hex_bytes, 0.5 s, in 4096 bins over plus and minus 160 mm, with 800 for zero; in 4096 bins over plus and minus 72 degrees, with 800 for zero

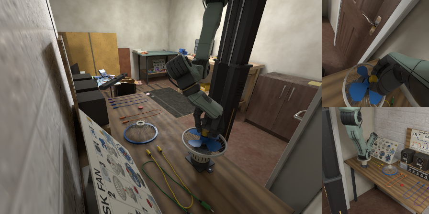R 182 334 460, 0 100 0, 88 0 -47, 22, tips 20 36 149, 31 78 150, 8 77 150, -13 48 80. Camera 1301, 1 46 89, 100 -3 0

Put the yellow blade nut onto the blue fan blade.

80F8088077FA804C83F518128A57CF7F479E7ED80177E7DA8018017B5
